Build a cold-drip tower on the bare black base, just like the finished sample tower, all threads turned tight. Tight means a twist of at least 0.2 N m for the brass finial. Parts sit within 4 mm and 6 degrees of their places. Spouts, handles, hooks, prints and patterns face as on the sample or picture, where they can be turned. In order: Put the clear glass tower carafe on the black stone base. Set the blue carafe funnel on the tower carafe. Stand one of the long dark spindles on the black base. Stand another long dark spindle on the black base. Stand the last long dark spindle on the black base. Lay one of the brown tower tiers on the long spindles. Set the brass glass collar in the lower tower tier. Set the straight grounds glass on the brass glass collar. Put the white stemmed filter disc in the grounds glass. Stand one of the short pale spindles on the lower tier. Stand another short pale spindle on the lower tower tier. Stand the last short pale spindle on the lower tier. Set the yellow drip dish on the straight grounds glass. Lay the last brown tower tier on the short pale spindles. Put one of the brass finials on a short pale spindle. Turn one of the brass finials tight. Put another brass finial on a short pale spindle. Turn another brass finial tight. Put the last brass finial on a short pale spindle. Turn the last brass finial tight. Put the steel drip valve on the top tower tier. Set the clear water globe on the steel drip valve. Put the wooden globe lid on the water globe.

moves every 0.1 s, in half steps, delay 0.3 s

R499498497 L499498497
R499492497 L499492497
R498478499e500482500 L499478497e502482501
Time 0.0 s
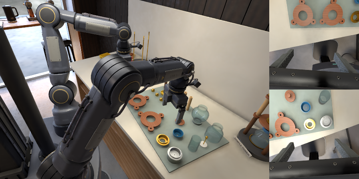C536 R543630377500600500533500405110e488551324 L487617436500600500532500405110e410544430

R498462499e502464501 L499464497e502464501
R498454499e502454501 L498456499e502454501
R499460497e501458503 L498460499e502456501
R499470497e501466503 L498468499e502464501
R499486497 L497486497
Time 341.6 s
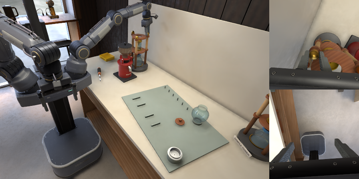C536 R424619376500600500420500440110e356541411 L531615607515598509430517431026e463571552

L497498501516606508500
L497498501516600508510
L497498501511562505507
L498498499504524500500
hold
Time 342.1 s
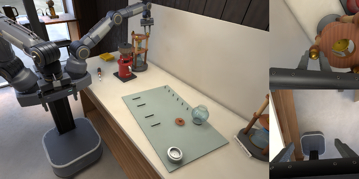C536 R423619375500600500420500440110e356541411 L531615607515598509403513522026e463570552

L497498501
hold
hold
hold
L496498500
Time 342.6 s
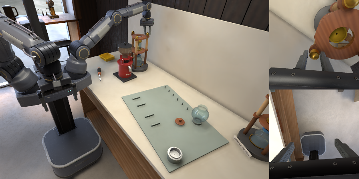C536 R424619376500600500420500440110e356541411 L531615607516598510409511540033e462570552

hold
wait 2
L497498501493458496500
L497498501487414491500
L496498500483396489500
L496498500483396489500
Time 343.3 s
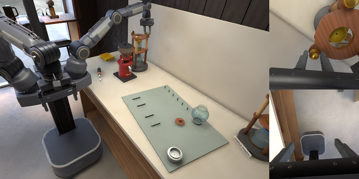C536 R423619376500600500420500440110e356541411 L531615607516598510405512529033e462570552

L496498500483394489500
L497500501482394491500
L497498501482394491500
L497498501483392489500
L496498500483394489500
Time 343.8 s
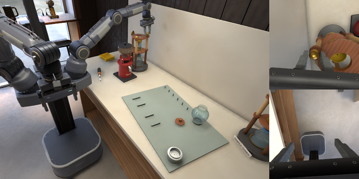C536 R423619375500600500420500440110e356541411 L531615607516598509424518438033e463570551

L494498498483394489500
L496498500483394489500
L497498501483394489500
L497498501482394491500
L496498500482394491500
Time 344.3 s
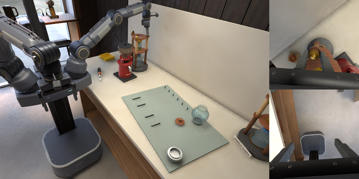C536 R423619375500600500420500440110e356541411 L531615607516598510511508401033e463569550

L496498500483394489500
L496498500483394489500
L497498501483394489500
L497500501483394489500
L497498501483396489500
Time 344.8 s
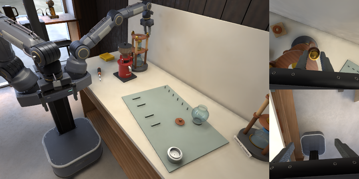C536 R423619375500600500420500440110e356541411 L531614607516598509587491452033e464570550

L496498500483394489500
L496498500482394491500
L497498501483392489500
L497498501483394489500
L496496500483394489500
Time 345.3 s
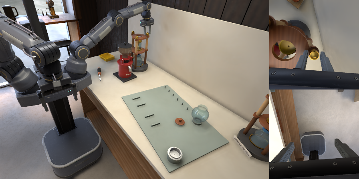C536 R423619375500600500420500440110e356541411 L531615607516598509587482546033e465570549

L496498500483394489500
L497500501483396489500
L497498501483394489500
L497498501484400492500
L496498500490436494500
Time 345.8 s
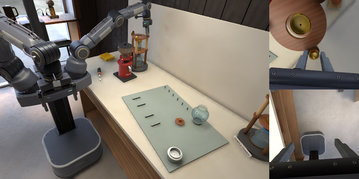C536 R423619375500600500420500440110e356541411 L531615607516598509510489599033e466570548

L496498500497478498500
hold
L497498501500500500467
hold
hold
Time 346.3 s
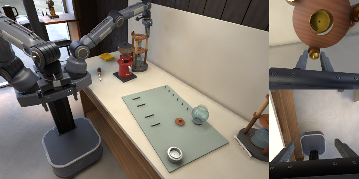C536 R423619375500600500420500440110e356541411 L531615607516598509462497593033e466571548

L496498500
hold
hold
L496498500507542504500
L496498500513586509500
L496498500518606509500
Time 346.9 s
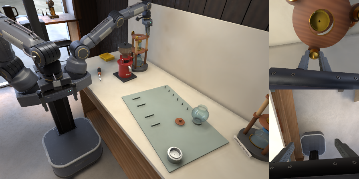C536 R424619376500600500420500440110e356541411 L531615607516598509462497593025e466571548

L496498500518604509500
L496498500520604510500
L497498501520606510500
L497498501518608509500
L497498501518608509500
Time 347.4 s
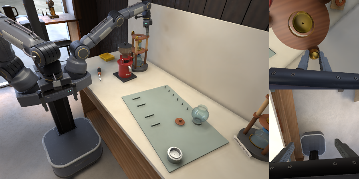C536 R424619376500600500420500440110e356541411 L531615607516598508538486592026e466570549

L496498502518606509500
L496500502518608509500
L497500501518606509500
L497500501518606509500
L499500502516606508500
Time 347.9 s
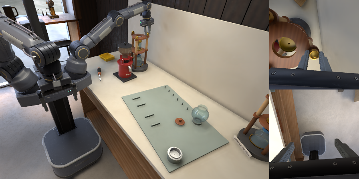C536 R423619375500600500420500440110e356541411 L531615607515598509597483518026e465571550

L499500502516606508500
L499500502518608509500
L499500502518608509500
L499498502515604510500
L499498502518608509500
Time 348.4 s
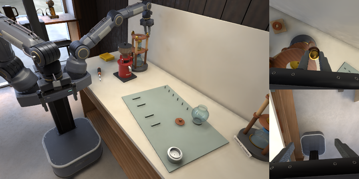C536 R423619375500600500420500440110e356541411 L531615607516598509569496428025e464570550

L499498502520606510500e491498503
L499498502521606509500
L497498501518608509500
L497498501518606509500
L498498499521608509500
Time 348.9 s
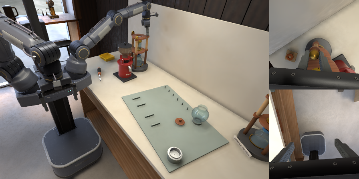C536 R424619376500600500420500440110e357541411 L531615607515598509480512403026e463570552

L498498499519606507500
L498498499518606509500
L497500501518608509500
L497500501516606508500
L497500501515598507510
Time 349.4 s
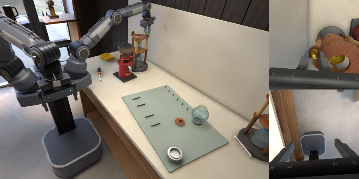C536 R423619376500600500420500440110e356541411 L531615607515598509408518464026e462570552

L497500501510564506507
L497500501503524502500
hold
hold
hold
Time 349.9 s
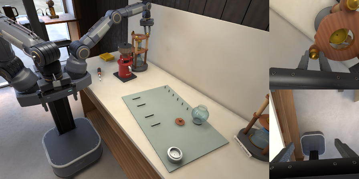C536 R423619375500600500420500440110e356541411 L531615607515598510409510539025e462570553

hold
hold
hold
L497498501493456496500
L497498501487414491500
L497498498485396490500
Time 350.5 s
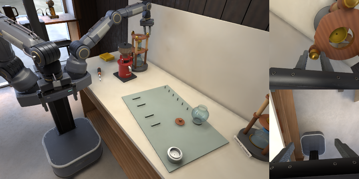C536 R423619375500600500420500440110e356541411 L531615607516598509409511540033e462570553

L496496500485394490500
L496496500483394489500
L497500501483394489500
L497500501482396491500
L497498498482396491500
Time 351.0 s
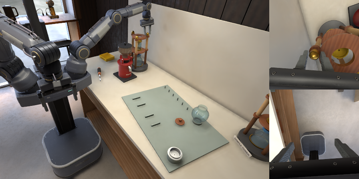C536 R423619375500600500420500440110e356541411 L531615607516598510414519453033e462569552

L496498500483394489500
L496496500483392489500
L494498501483394489500
L497500501483394489500
L497498501483396489500
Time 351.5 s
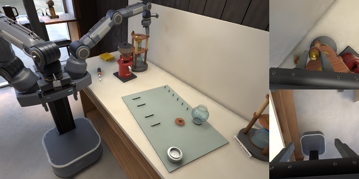C536 R423619375500600500420500440110e356541411 L531615607516598509491511401033e463569551

L497498501482392491500
L496498500482394491500
L497498498483392489500
L496496500483392489500
L497496501483396489500
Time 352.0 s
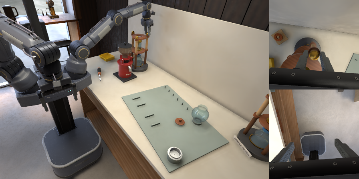C536 R424619376500600500420500440110e356541411 L531615607515598509576494436033e464570551

L497500501483396489500
L496498500483396489500
L496496500483394489500
L497498501483394489500
L497500501482392491500
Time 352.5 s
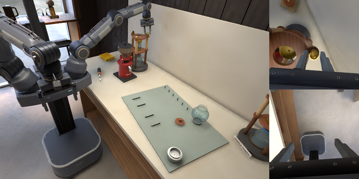C536 R424619376500600500420500440110e356541411 L531615607516598509594482528033e464569549

L497498501482392491500
L496498500483396489500
L496496500485396490500
L496496500483394489500
L497500501485402490500
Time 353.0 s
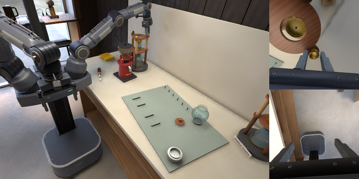C536 R424619376500600500420500440110e356541411 L531615607516598509528487595033e465570549

L497498501490436494500
hold
hold
L496498500500500500467
hold
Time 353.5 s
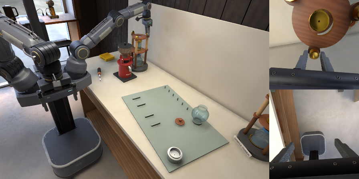C536 R424619375500600500420500440110e356541411 L531615607516598509462497593033e466570548

hold
hold
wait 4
L497498501507544504500
L497498501515586507500
L497498501518604509500
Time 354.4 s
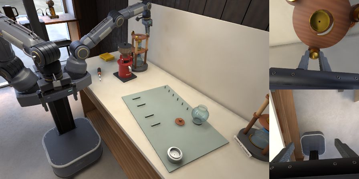C536 R424619376500600500420500440110e356541411 L531615607516598509462497592025e466570548

L497498501520608510500
L497498501520608510500
L497498501518604509500
L497498501518606509500
L497498501518608509500
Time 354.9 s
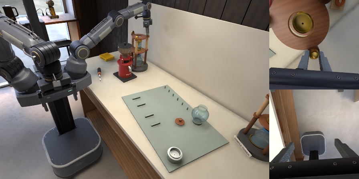C536 R424619376500600500420500440110e356541411 L531615607515598509539486591026e465570549

L497498501518606509500
L497500501518606509500
L497500501516606508500
L499500502516606508500
L499500502516604508500
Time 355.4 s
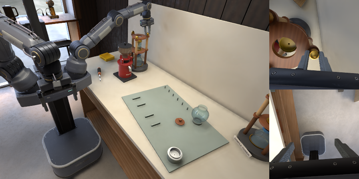C536 R423619375500600500420500440110e356541411 L531615607515598509597483517026e465570550

L499500502518604509500
L499500502518606509500
L499500502518608509500
L499498502516606508500
L499498502518606509500
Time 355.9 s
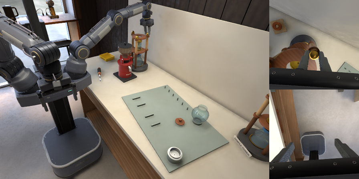C536 R423619375500600500420500440110e357541411 L531615607515598510569496428025e464570550

L499498502520604510500
L499498502520606510500
L500498500518606509500
L498498499519606507500
L497498501519608507500
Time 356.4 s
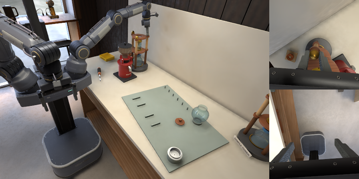C536 R424619376500600500420500440110e357541411 L531615607515598509480512403026e463570552

L497498501518606509500
L497500501518604509500
L497500501518608509500
L498500499518608509500
L498500499516600508510
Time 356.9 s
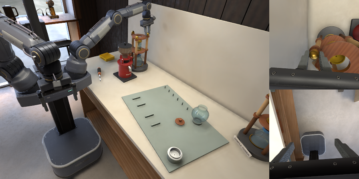C536 R424619376500600500420500440110e356541411 L531615607515598509409517463026e463570552

L498500499509562504507
L497500501503524502500
hold
hold
L497496501
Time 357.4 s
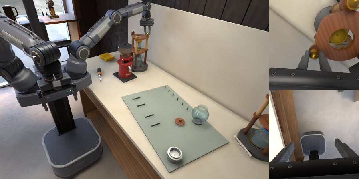C536 R423619376500600500420500440110e357541411 L531615607516598510409511539025e462569552

hold
hold
hold
L496498500493458496500
L496498500487414491500
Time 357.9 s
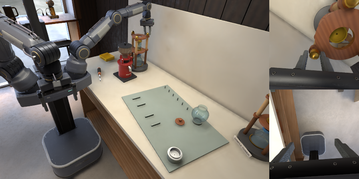C536 R423619375500600500420500440110e356541411 L531615607515598510409510540033e462570553

L497498501483394489500
L497498501483392489500
L496498500483396489500
L496498500483394489500
L496498500483394489500
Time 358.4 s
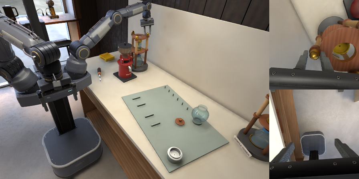C536 R423619375500600500420500440110e356541411 L531615607515598510406518472033e463570552

L497500501483394489500
L496498500483394489500
L496498500482396491500
L496498500482394491500
L497498501483394489500
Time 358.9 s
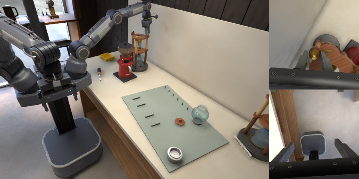C536 R424619376500600500420500440110e356541411 L531615607516598510471514405033e463569551

L497498501483394489500
L496498500483394489500
L496500500482394491500
L496498500483394489500
L497498501483396489500
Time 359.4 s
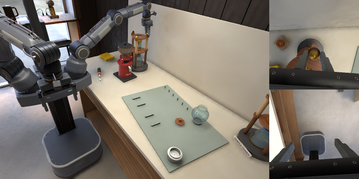C536 R423619375500600500420500440110e356541411 L531615607516598509563497423033e464569550

L497496501483396489500
L497498501483394489500
L496500500483392489500
L496498500483392489500
L496498500482396491500
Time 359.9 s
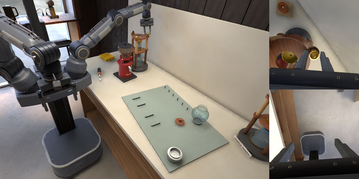C536 R424619376500600500420500440110e356541411 L531615607516598509598483508033e465570549

L497498501482396491500
L497498501483394489500
L496498500483394489500
L496496500483394489500
L497498501483392489500
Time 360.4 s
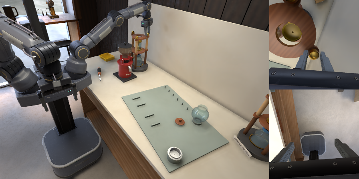C536 R424619376500600500420500440110e356541411 L531615607516598509546485587033e466570549

L497498501485400490500
L496498500490436494500
hold
hold
L497498501500500500467
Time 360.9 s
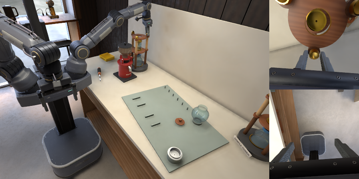C536 R424619376500600500420500440110e356541411 L531615607516598509464497593033e466570548

hold
hold
hold
hold
hold
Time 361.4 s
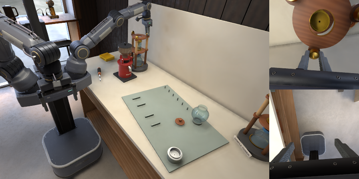C536 R424619376500600500420500440110e356541411 L531615607516598509462497592025e466570548

L496500500507544504500
L496500500513586509500
L496498500517606511500
L497498501520606510500
L497498501520608510500
L497498501520608510500
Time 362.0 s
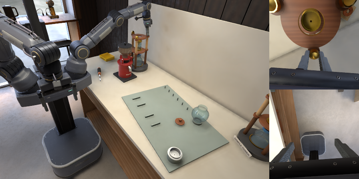C536 R424619376500600500420500440110e356541411 L531615607516598508510490599026e466571549

L497498501518606509500
L497498501516604508500
L497498501518606509500
L497498501518606509500
L497498501516606508500
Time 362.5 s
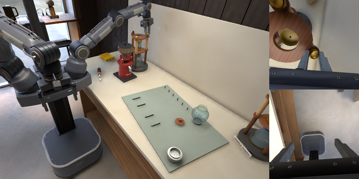C536 R423619375500600500420500440110e356541411 L531615607515598509588482545026e465570549

L497500501516608508500
L497500501518608509500
L497500501518606509500
L497500501517608511500
L497500501517608511500
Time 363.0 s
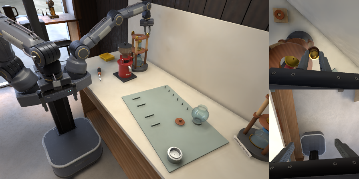C536 R423619375500600500420500440110e356541411 L531615607516598510587491451025e464569550

L497498501516608508500
L497498501518604509500
L497498501520606510500
L497498501520604510500
L497498501518606509500
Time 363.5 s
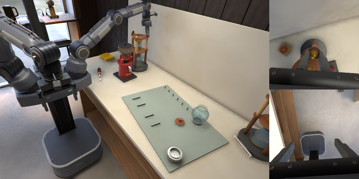C536 R424619376500600500420500440110e357541411 L531615607516598508508507401025e463569551

L497498501518606509500
L497498501520608510500
L497498501519606507500
L497498501518608509500
L497498501518608509500
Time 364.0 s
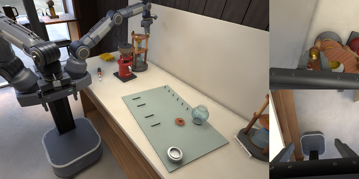C536 R423619376500600500420500440110e356541411 L531615607515598509423517438026e463570552

L497500501518604509500
L497500501515598507510
L497500501509564504507
hold
L497500501500504500500
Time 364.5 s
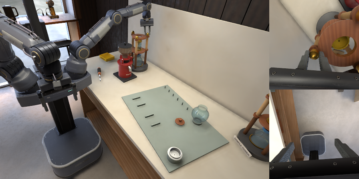C536 R423619375500600500420500440110e356541411 L531615607515598509405512529026e462570552

hold
hold
hold
hold
L496496500493458496500
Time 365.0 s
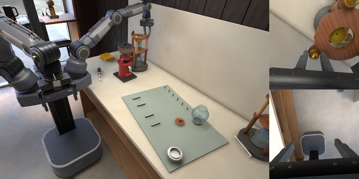C536 R424619376500600500420500440110e356541411 L531615607516598509409511540033e462570553

L496498500487414491500
L496498500485396490500
L497498501485396490500
L498498499483396489500
L496498500483394489500
L496498500482394491500
